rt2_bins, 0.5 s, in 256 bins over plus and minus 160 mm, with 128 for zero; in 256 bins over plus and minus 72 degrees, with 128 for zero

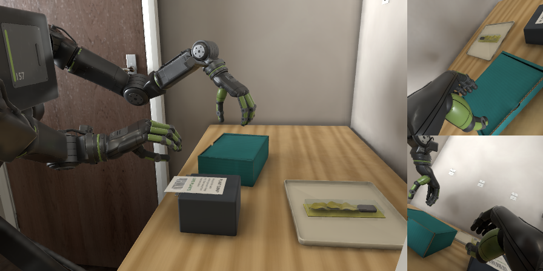R 456 -119 119, 77 29 -57, 60 -1 80, 27, tips 15 27 124, 21 68 125, 4 69 125, -13 70 122, -27 72 110. L 614 114 132, -1 0 -100, -82 57 1, 62, tips 15 -9 125, 21 -85 125, 4 -85 125, -13 -86 122, -28 -88 109. Base. Camera 551 -797 347, -3 96 -28, 100 2 -3

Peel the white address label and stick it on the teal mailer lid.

0 91 74 120 135 102 135 177 128 128 128 128 128 128 128 128 128 128 128 128 128 128 128 160 128 139 128 128 113 92 128 128 128 128 128 128 128 128 128 128 128 128 128 128 128 128 128 128
